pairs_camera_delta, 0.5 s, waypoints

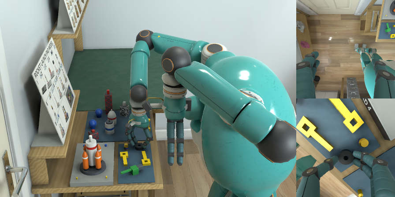R -37 191 1674, 0 90 44, -84 -24 48, 36, tips 0 -27 145, 12 26 147, -12 26 147. L 67 120 1049, 0 90 44, -1 -44 90, 126, tips 0 75 145, 12 -74 147, -12 -74 147. Base. Camera 941, 0 -90 -44

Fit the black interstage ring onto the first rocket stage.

R: position x=+1 y=+6 z=+3 grip=-20 thumb thumb_x=+0 thumb_y=+18 thumb_z=-6 index index_x=+0 index_y=-14 index_z=-5 middle middle_x=+0 middle_y=-14 middle_z=-4 | L: position x=+0 y=+0 z=+0 | base forward=+0 left=+0 turn_left=+0.0
